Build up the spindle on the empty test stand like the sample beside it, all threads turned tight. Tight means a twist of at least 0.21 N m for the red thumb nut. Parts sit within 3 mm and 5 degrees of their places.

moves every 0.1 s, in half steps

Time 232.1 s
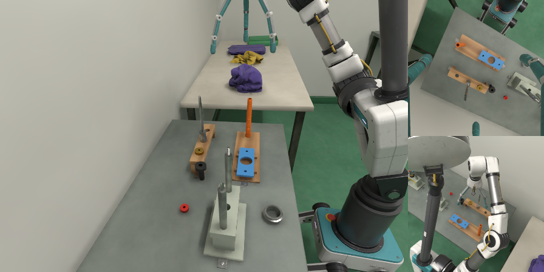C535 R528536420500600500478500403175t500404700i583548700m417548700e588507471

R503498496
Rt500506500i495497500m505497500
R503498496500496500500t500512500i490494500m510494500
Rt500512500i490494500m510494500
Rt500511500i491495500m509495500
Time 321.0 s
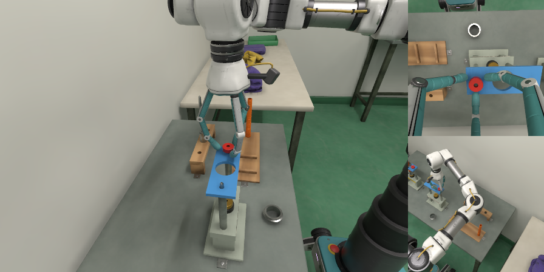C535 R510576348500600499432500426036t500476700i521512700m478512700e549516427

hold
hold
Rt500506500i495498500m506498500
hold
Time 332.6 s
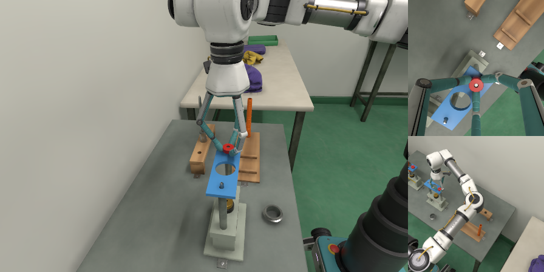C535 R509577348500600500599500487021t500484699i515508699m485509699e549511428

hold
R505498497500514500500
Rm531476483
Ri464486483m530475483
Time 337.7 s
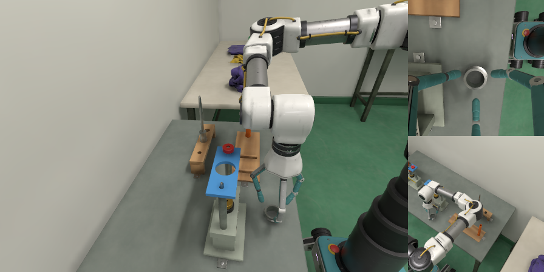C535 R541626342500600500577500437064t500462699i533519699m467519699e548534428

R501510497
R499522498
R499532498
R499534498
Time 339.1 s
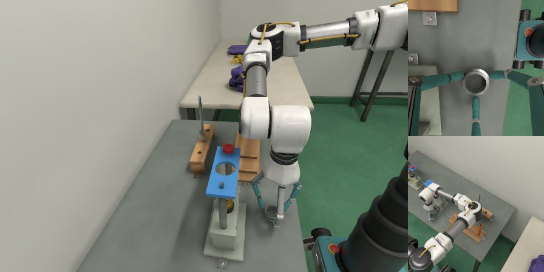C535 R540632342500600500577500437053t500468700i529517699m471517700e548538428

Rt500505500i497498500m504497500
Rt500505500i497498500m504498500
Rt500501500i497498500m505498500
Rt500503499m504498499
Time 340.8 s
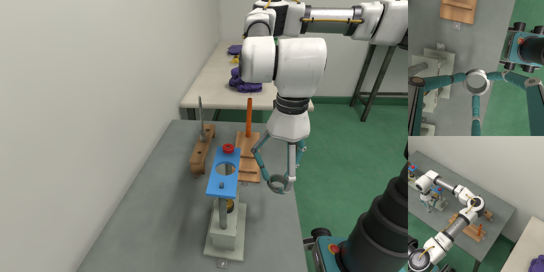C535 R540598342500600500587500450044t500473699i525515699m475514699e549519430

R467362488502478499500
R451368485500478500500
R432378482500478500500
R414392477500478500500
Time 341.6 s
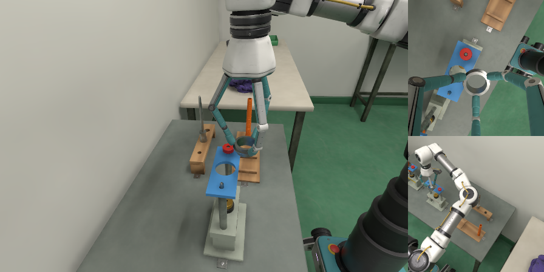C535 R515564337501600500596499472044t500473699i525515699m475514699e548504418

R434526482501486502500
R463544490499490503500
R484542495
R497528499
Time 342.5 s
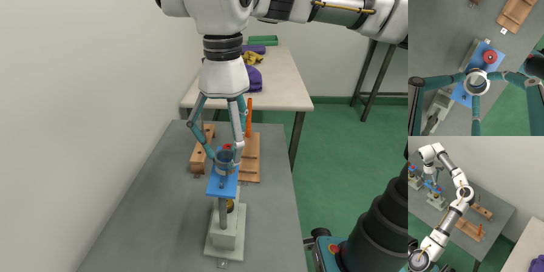C535 R507571335500600500598500479044t500473699i525515699m475514699e547508414

R504504498497500506500
R504510498492500511500
R504512498492500511500
R502512499
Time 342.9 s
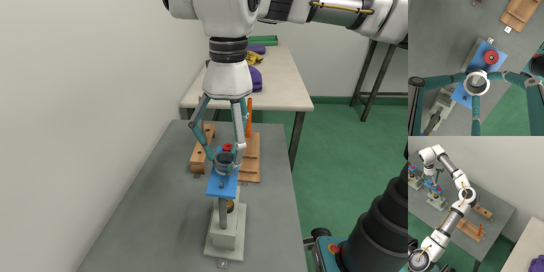C535 R506573335495600496598504479044t500473699i525515699m475514699e547509417

R504510498
R506508499
R504506500502500499500
R502506499503500496500
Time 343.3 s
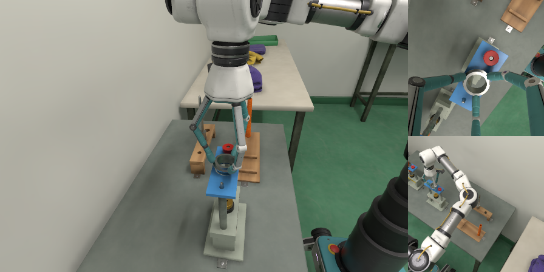C535 R507575335495600496598504479044t500473699i525515699m475514699e547510418

R500508496505500493500
R496510493507500492500
R496510493507500492500
R497510495505500493500
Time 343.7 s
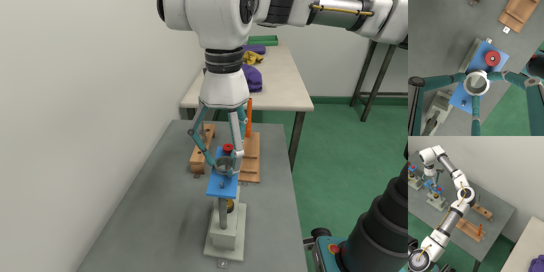C535 R506576335499600499598501479044t500473699i525515699m475514699e546510415

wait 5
R501500497
R501502497
hold
hold
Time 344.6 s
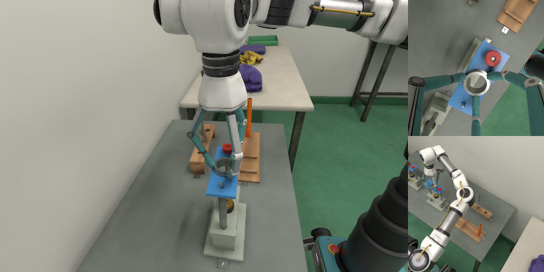C535 R506577335501600500598499479044t500472699i525515699m475514699e546511414

Rt500505499i493496498m506495498
Rt500500501i499500500m500500501
Rt500499500i501501500m499501500
Rt500498500i502501500m499501500
Ri502501500m498501500
Rt500497500i502501500m498501500
Rt500490500i507504500m492504500
Rt500489500i506503500m490506500
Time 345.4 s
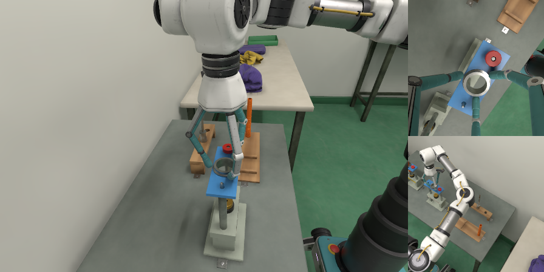C535 R506577335501600500598499479058t500464699i531518699m470517699e546511413

Rt500493500m490506500
Rt500499500m493504500
Rm495503501
Ri502501501
Rm499501501
Ri501500500
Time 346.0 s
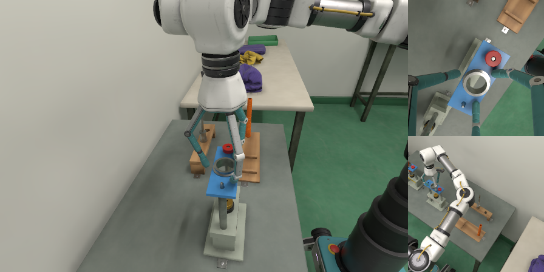C535 R506577334501600500598499479069t500461699i534520699m463522700e546511413

Rm501500501
Rm501499501
R502498499t500503500i498499500m501499500
R502480499t500508500i493496500m507496500
R501456502t500512500i490494500m511494500
R499420512t500512500i490494500m511494500
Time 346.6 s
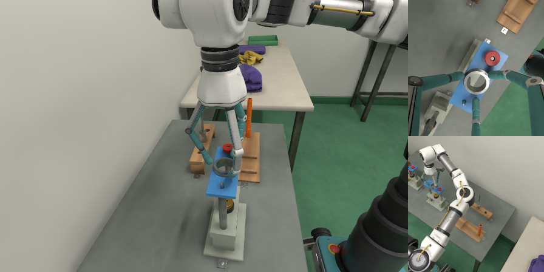C535 R506574335501600500598499479050t500471700i526515699m471517700e546510413

R498398530t500511500i490494500m511494500
R491400565t500505500i496498500m510494500
R484420599t500504500i496498500m505497500
R480452626m502499499
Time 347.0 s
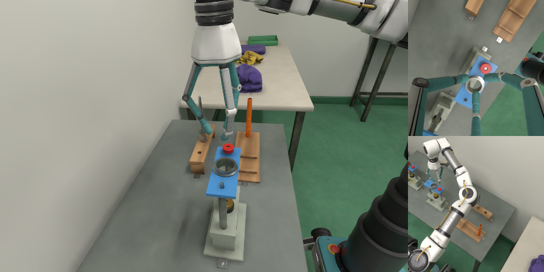C535 R504559346501600500598499479031t500479700i519511699m481511700e549503419

R477476638t500508498i490495497m507496497
R477492645t500501500i499499500m502499500
R477500645t500498501m500500501
R477504645t500496501
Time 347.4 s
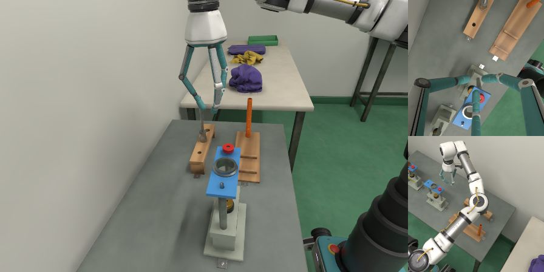C535 R500558369501600500598499479027t500480700i517509699m483510699e554503435

R477504645
R477504645501500502500
R477504645
R477504645
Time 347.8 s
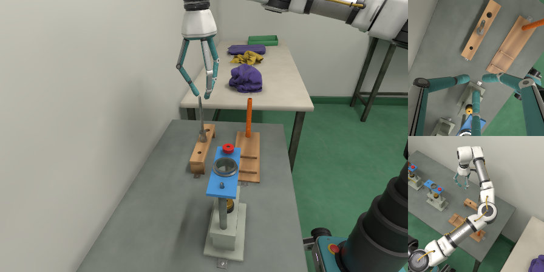C535 R496559393500600499598500479028t500480699i517510699m482510700e560506449

R477506645
R477518638
R480532626
R486546591e524524537
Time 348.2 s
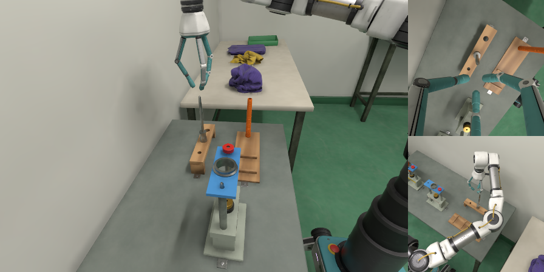C535 R492563415500600499598500479028t500480699i517510699m482510700e566508459

R492550554e515522524
R498536522
hold
hold
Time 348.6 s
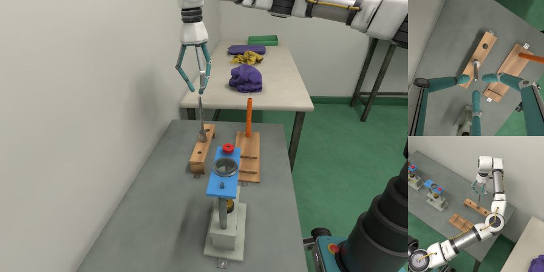C535 R491568420500600500598500479028t500480699i517510699m482510700e568511462

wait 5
R503496496
hold
hold
R502512495
R501528493
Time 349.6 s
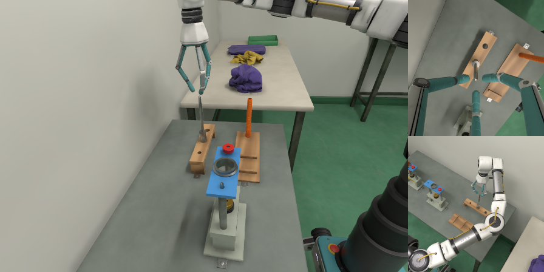C535 R491569420500600500598500479028t500480699i517510699m482510700e568511462

R502548495
R503558496
R503564496
R503566496
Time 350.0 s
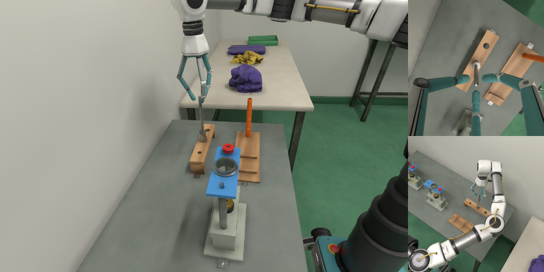C535 R491577419500600500598500479028t500480699i517510699m482510700e568515463

R503558496
R502550499
R502530499
hold
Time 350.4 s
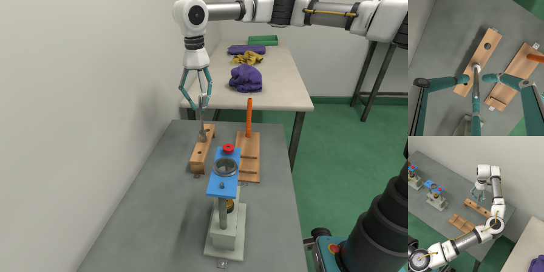C535 R491586419500600500598500479028t500480699i517510699m482510700e568519463

R503504496
hold
hold
hold
Rt500503501i496498501m503498501
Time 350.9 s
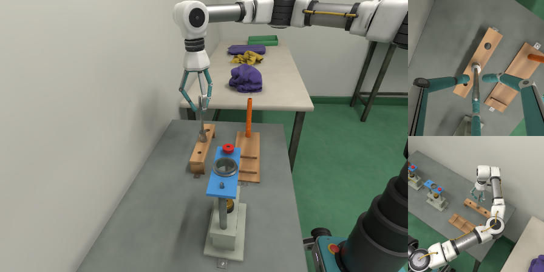C535 R491587419500600500598500479028t500480699i517510699m482510700e568520464

hold
Rt500503501m504498501
Rt500505500i495497500m505497500
Rt500505500i495497500m505497500
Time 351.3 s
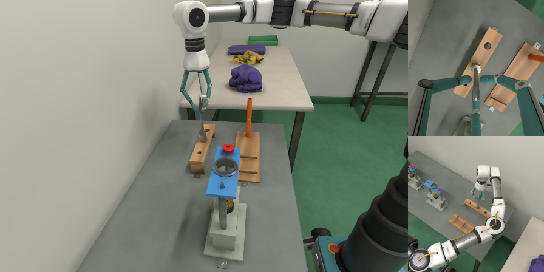C535 R491587419500600500598500479016t500485700i512507700m488507701e568520464

Rt500506499i495497499m506497499
Rt500506499i495497499m506497499
Rt500506499i494497499
Rm504497499
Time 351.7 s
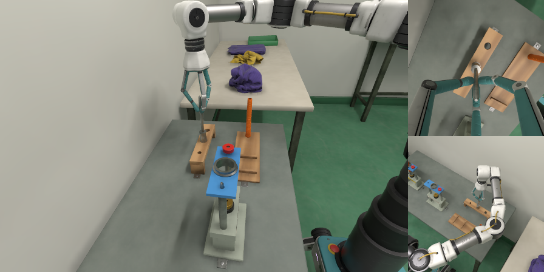C535 R491587419500600500598500479008t500490700i509506701m492505700e568520464

Rt500506499i494496498m506496498
Rt500506499i493495497m507495497
Rt500507499i492494497m508494497
Rt500509498
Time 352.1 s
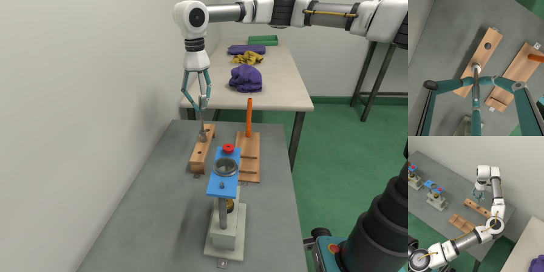C535 R491587419500600500598500479007t500490701i509506701m492504700e568520464

Rt500510497i493493497m508494497
R501496497
R501492497
R501482497
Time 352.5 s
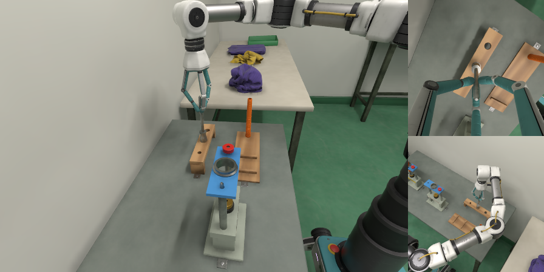C535 R491587419500600500598500479007t500491701i509506701m493504700e568519463

R503468496
R503450496
R503434494
R503414489
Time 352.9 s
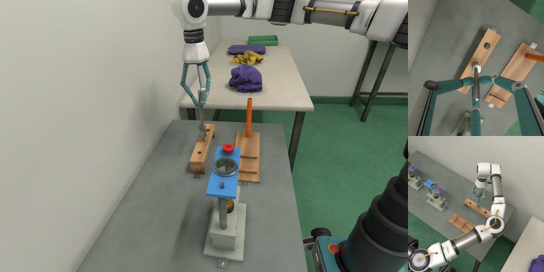C535 R491580419500600500598500479007t500491701i510506701m493504700e568517463

R506398481
R508388469
R512382453
R514382436
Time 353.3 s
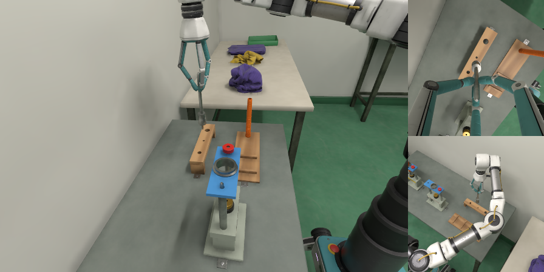C535 R492563414500600500598500479006t500491701i510506701m493504700e567510460

R517384421e479442452
R521392406e484432447
R523402393e485426440
R525414383e482436435
